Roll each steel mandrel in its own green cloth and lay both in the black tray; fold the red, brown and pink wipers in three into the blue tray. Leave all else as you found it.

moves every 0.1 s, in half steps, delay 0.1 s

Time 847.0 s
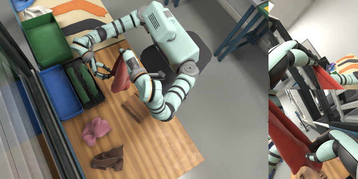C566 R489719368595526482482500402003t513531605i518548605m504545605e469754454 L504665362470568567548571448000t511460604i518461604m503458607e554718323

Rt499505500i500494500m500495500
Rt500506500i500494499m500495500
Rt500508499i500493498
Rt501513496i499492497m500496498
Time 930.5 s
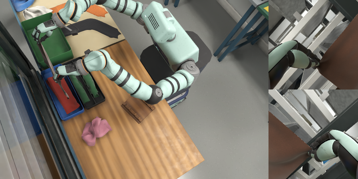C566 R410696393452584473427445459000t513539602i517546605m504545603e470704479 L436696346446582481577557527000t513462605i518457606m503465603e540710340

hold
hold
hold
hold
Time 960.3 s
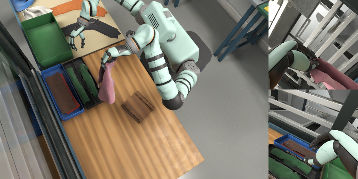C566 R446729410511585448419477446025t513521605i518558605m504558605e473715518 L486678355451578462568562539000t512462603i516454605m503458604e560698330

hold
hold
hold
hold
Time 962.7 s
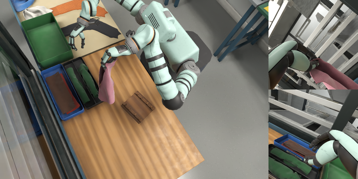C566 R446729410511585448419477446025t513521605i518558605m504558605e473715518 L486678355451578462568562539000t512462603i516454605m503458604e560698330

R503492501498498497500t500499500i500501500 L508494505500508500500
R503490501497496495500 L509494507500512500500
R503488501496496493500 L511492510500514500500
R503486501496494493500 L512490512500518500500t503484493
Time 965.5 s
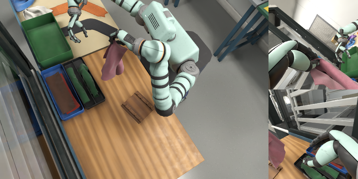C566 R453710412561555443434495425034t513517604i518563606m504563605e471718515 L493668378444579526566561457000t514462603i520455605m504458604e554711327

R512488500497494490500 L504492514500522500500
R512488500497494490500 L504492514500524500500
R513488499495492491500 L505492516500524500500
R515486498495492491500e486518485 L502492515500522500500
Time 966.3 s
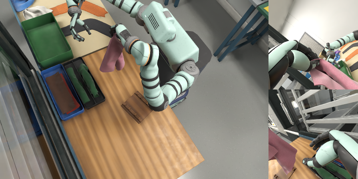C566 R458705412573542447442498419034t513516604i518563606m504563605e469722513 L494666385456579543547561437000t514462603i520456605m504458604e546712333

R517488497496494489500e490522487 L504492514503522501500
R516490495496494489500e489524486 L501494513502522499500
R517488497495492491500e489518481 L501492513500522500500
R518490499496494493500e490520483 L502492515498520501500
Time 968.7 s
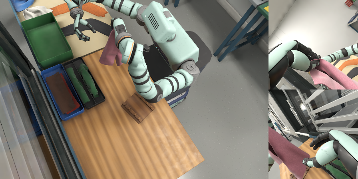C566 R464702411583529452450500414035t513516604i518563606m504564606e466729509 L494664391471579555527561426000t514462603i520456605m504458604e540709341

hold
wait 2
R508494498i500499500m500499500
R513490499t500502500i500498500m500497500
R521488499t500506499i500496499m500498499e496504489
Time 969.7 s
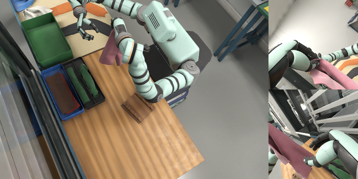C566 R469699410583529452450500414028t513519604i518559605m504561605e466730508 L494664391471579555527561426000t514462603i520456605m504458604e540709341

R534490494t500506499i500496499m500498499e493514483
R535492493t499499501i500501501m500499501e493518483
R534492491t500504499i500498500m500499500e493514481
R533492492t501509498i500494499m500497500e495506484
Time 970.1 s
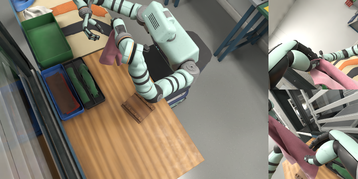C566 R476698408583529452449500414020t513524604i518555605m504558605e464732506 L494664391471579555527561426000t514462603i520456605m504458604e539709341

R533496492t500499500i500499500m500499500e498502492
R532500491t500502500i500498500m500498500e498500492
R532502488t499496501i500503501m500498500e498500492
R532504488e498502492
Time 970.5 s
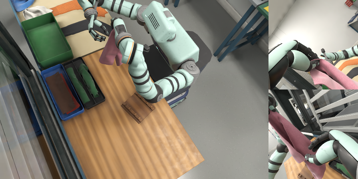C566 R482697406583529452449500414016t513526604i518553605m504556605e464732505 L494664391471579555527561426000t514462603i520456605m504458604e540709341

R531506489e498502492
R529506490e498502492
R525504492e498502492
R519502493e499502494
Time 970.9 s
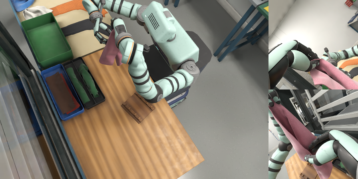C566 R489699404583529452450500414018t513524604i518555606m504554605e464732504 L494664391471579555527561426000t514462603i520456605m504458604e539709341

R514502496e499504494
R509500499e499504494
Re499504494
hold
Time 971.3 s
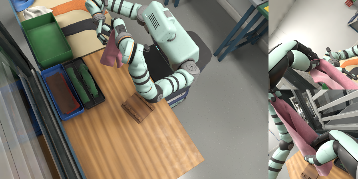C566 R491700403583529452450500414018t513524604i518555606m504554605e464732504 L494664391471579555527561426000t514462603i520456605m504458604e540709341

hold
hold
hold
hold
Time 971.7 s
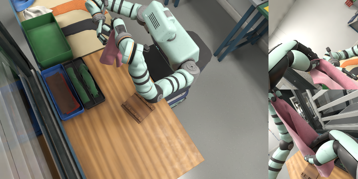C566 R491700403583529452450500414018t513524604i518555606m504554605e464732504 L494664391471579555527561426000t514462603i520456605m504458604e540709341

hold
hold
hold
hold
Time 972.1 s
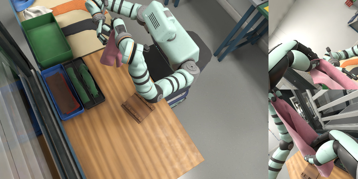C566 R491700403583529452450500414018t513524604i518555606m504554605e464732504 L494664391471579555527561426000t514462603i520456605m504458604e540709341

hold
hold
hold
hold
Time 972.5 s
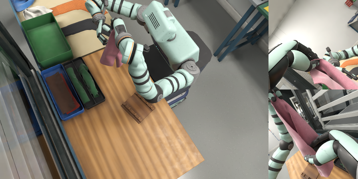C566 R491700403583529452450500414018t513524604i518555606m504554605e464732504 L494664391471579555527561426000t514462603i520456605m504458604e540709341

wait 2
Ri500499500
R504498500t500501500i500498499
R507498496t501507498i500494498m500498499
R507498496t500504500i500495500m500496500
R505498497i500498501
Rt499501501i500499501m500497501
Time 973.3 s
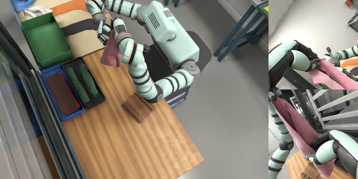C566 R492700402583529452450500414010t513528604i518550605m504552605e464732503 L494664391471579555527561426000t514462603i520456605m504458604e540709341

R504496500t500505499i500497499m500499500
Rt500501500i500497500m500499500
Rt500503500i500495500m500495500
hold
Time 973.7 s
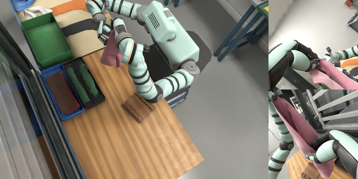C566 R492700402583529452450500414005t513531604i518547605m504550605e464732503 L494664391471579555527561426000t514462603i520456605m504458604e540709341

Rt500503501i500495500m500495500
Rt500503500i500495499m500495500
Rt500505500i500494499m500495500
Rt500507499i500494498m500494499
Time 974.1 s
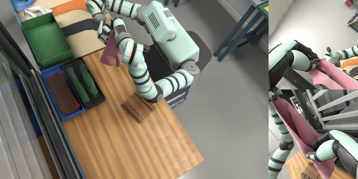C566 R492700402583529452450500414000t513532605i518544606m504544606e464732503 L494664391471579555527561426000t514462603i520456605m504458604e540709341

Rt500504499i499498499m500498499
Rt501513495i498492497m500495497
Rt502521491i498486494m500492495
Rt503526489i498483492m501490495
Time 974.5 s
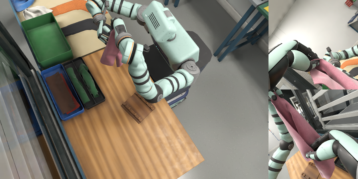C566 R492700402583529452450500414000t512532605i517543606m503543606e464732503 L494664391471579555527561426000t514462603i520456605m504458604e540709341

Rt503525489
hold
Rm499491495
hold
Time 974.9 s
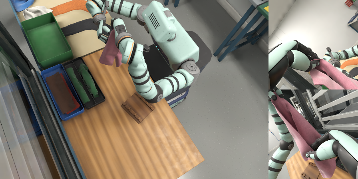C566 R492700402583529452450500414000t513533605i518543606m506542606e464732503 L494664391471579555527561426000t514462603i520456605m504458604e540709341

hold
hold
hold
hold
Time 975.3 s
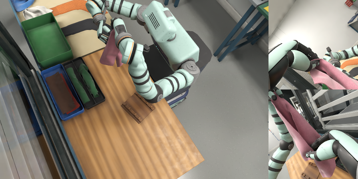C566 R492700402583529452450500414000t513533605i518543606m504542606e464732503 L494664391471579555527561426000t514462603i520456605m504458604e540709341

hold
hold
hold
hold
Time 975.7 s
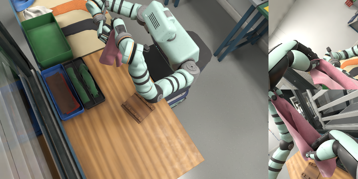C566 R492700402583529452450500414000t513533605i518543606m504542606e464732503 L494664391471579555527561426000t514462603i520456605m504458604e540709341

hold
hold
hold
hold
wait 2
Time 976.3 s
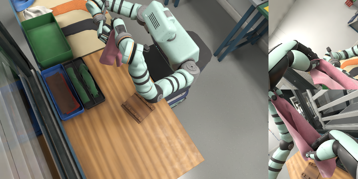C566 R492700402583529452450500414000t513533605i518543606m504542606e464732503 L494664391471579555527561426000t514462603i520456605m504458604e540709341

hold
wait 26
R501498502502502503500 L503498501500498500500
R499496505504504507500 L502500499500494500500
R493496509504506511500 L501504497500490500500
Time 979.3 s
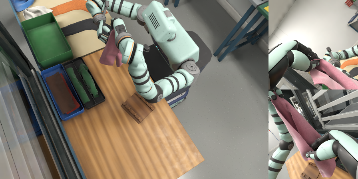C566 R492700402582530451449500414000t513533605i518543606m504542606e464731503 L494664391471579555527561426000t514462603i520456605m504458604e540709341

R490496511504506514500 L501506497500486500500
R488494512503506517500 L500506496502482499500
R487494513504508519500 L499508494502480499500
R486494511507510519500 L496510493500480500500
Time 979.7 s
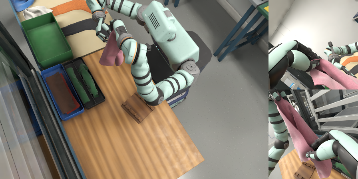C566 R489700404576539449445497416000t513533605i518543606m504542606e465728506 L493666390466579552535562429000t514462603i520456605m504458604e541711338

R484492512507510519500 L494510494500480500500
R483492510505508520500 L494510494501480497500
R482494508505508520500 L493510492501480497500
R480494510506510522500 L490508492500480500500
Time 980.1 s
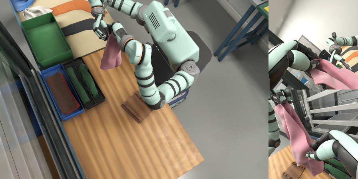C566 R485700407566552446441492420000t513533605i518542606m504542606e467724508 L491669389459579546546561436000t514462603i520456605m504459604e543714335

R480494510506510522500 L490508492500480500500
R479494508505510520500 L490510492500480500500
R478492506507508519500 L489510493502480499500e498510497
R475492505507508519500 L486512492501480497500
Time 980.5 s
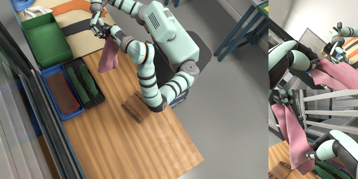C566 R479700408553564444437486424000t513533605i518542605m504542606e468721509 L488671387453579539556561444000t514462603i520456605m504459604e545715332

R477494504505510520500 L485512490499480498500
R477494504505510520500 L485512490500480500500
R477492504505510520500 L486510492500480500500
R476492503505510520500 L483512491500478500500
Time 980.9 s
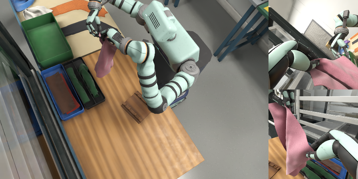C566 R473699409539573444434480427000t513533605i518542605m504542606e469718509 L484675384448579532564561454000t514462603i520456605m504459604e546716331

R475490501505510520500 L483512491502478499500
R474490499505508520500 L482512492501480497500
R474492499505508520500 L480512491499480498500
R474492499505510520500 L480514491500480500500
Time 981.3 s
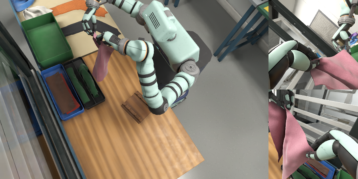C566 R466698410524580445433473431000t513533605i518542605m504542606e469716508 L479678382445580524572560465000t514462603i520456605m504459604e546716330

R474490499505510520500 L480514491500480500500
R474490499505510520500 L479512492500480500500
R473492497507510519500 L477512493502480499500
R472490496505510520500 L477514493502480499500
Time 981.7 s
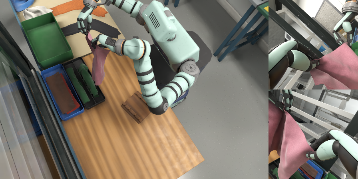C566 R459697410508585448433466434000t513533605i518542605m504542606e469715506 L474682380442580516577560476000t514462603i520456605m504459604e546716330

R472490496506508522500 L476514491499478498500
R474492495506508522500 L476514491499478498500
R472490496505510520500 L475514494500480500500
R471490494505510520500 L474514492500480500500
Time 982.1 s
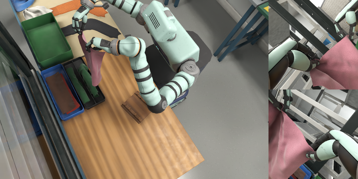C566 R452696409491587452435459437000t513533605i518542605m504542606e468713503 L468685378442581507580559489000t514462603i520456605m504459604e545716332

R472490491505510520500 L474514492500480500500
R470492492505510520500 L473514493500480500500m500504498
R471490494505508520500 L473514493502480499500
R475490494504508519500 L474512492502480499500
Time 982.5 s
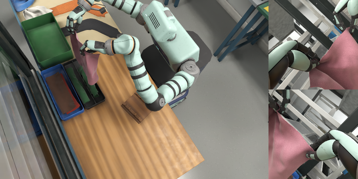C566 R444694408475587457437452440000t512533605i518542605m504542606e468713500 L461689376442581498581558501000t515462603i520455605m504459604e542715334

R477492493505508516500 L480510493500484500500
R483494494503506512500 L485508495498488501500
R491494496501504509500 L491504496500492500500
R497494499501502506500 L497500499500496500500
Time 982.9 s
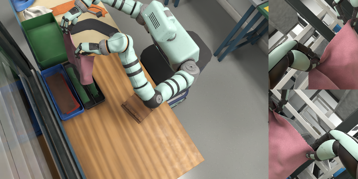C566 R438693406463585461439447441000t512533605i518542605m504542606e467713497 L456692374443582491581558512000t515462603i520455605m504459604e540715337

R502496499
hold
hold
hold
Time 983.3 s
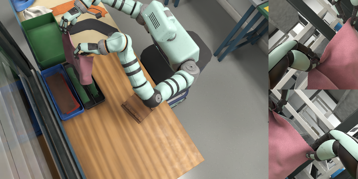C566 R437693406461584462440445441000t512533605i518542605m504542606e467713496 L455693374443582490581558513000t515462603i520455605m504459604e539715338

hold
hold
hold
hold
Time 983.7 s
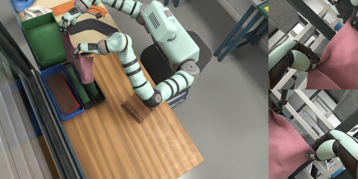C566 R437693406461584462440445441000t512533605i518542605m504542606e467713496 L455693374443582490581558513000t515462603i520455605m504459604e539715338

hold
hold
hold
hold
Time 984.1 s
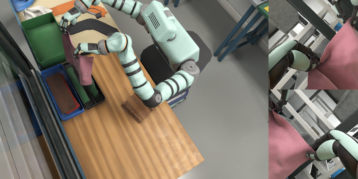C566 R437693406461584462440445441000t512533605i518542605m504542606e467713496 L455693374443582490581558513000t515462603i520455605m504459604e539715338

hold
hold
hold
hold
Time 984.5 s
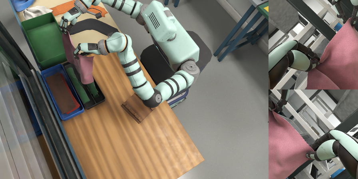C566 R437693406461584462440445441000t512533605i518542605m504542606e467713496 L455693374443582490581558513000t515462603i520455605m504459604e539715338

hold
hold
hold
hold
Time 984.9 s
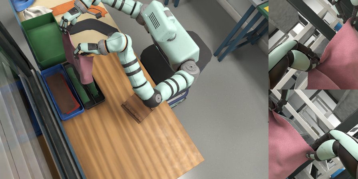C566 R437693406461584462440445441000t512533605i518542605m504542606e467713496 L455693374443582490581558513000t515462603i520455605m504459604e539715338

hold
hold
hold
Lt500487494i497511495m500503498
